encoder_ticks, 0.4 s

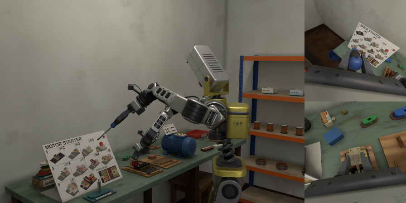R joints 81 29 -113 96 -141 78 116, 529 -185 81, 54 -34 -77, -52 -85 1, 32. L joints 139 72 -116 125 -108 67 57, 483 290 424, 79 0 -61, 0 -100 0, 32. Torso joints 469. Base. Camera 59 1747 717, 18 -97 -14, -98 -18 0
2971,2381,762,3138,444,2932,3363,32,3633,2867,724,3470,815,2812,2697,32,469,0,0,2048

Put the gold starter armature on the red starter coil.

3028,2400,782,3211,491,2987,3356,32,3632,2868,723,3472,812,2811,2698,23,470,0,0,2048
